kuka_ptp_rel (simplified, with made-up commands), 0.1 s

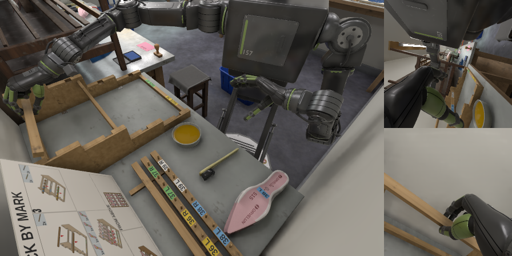R joints 89 77 -94 77 46 -28 53, 605 -595 991, 46 -15 -88, 81 -35 48, 18, tips 16 30 127, 21 63 125, 4 62 124, -10 40 66, -22 39 60. L joints 17 13 -13 133 96 -91 -74, 274 -6 989, 20 -74 -64, 67 58 -46, 96, tips 15 12 123, 21 -106 124, 4 -106 125, -13 -107 122, -28 -104 102. Torso joints 386. Base. Camera 767 60 1387, -60 -30 -75, -44 90 -1

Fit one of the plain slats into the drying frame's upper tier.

R: GRIP(3.0)
